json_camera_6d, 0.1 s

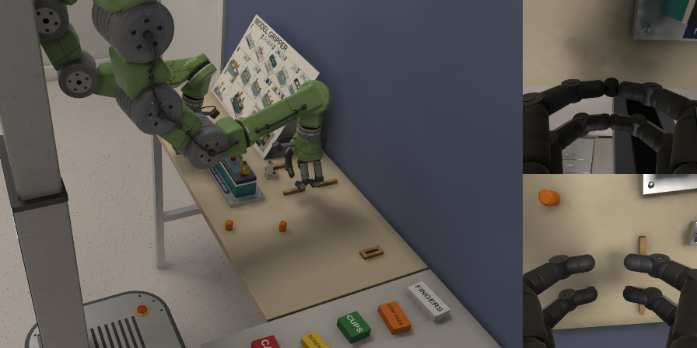R 103 18 1588, -8 79 60, -35 -59 73, 26, tips 19 -21 131, 18 21 131, -18 21 131, -18 -21 131. L -230 -66 1733, -26 82 51, 43 57 -70, 10, tips 18 14 131, 18 -12 131, -18 -6 128, -18 7 128. Base. Camera 1050, 8 -79 -60
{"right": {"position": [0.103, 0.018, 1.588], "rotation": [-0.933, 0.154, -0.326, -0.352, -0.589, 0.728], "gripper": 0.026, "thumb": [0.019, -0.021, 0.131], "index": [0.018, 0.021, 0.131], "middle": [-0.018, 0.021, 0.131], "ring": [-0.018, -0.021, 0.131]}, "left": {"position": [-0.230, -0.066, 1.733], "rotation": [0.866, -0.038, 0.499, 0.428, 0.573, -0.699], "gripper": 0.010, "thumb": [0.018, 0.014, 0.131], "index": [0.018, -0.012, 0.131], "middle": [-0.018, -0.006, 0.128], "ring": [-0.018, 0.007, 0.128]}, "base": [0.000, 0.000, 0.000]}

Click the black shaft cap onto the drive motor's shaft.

{"right": {"position": [0.103, 0.018, 1.588], "rotation": [-0.933, 0.155, -0.326, -0.352, -0.588, 0.728], "gripper": 0.026, "thumb": [0.019, -0.020, 0.131], "index": [0.018, 0.020, 0.131], "middle": [-0.018, 0.021, 0.131], "ring": [-0.018, -0.021, 0.131]}, "left": {"position": [-0.209, -0.096, 1.698], "rotation": [0.864, -0.034, 0.502, 0.428, 0.573, -0.699], "gripper": 0.000, "thumb": [0.018, 0.009, 0.128], "index": [0.018, -0.003, 0.127], "middle": [-0.018, -0.003, 0.127], "ring": [-0.018, 0.004, 0.126]}, "base": [0.000, 0.000, 0.000]}
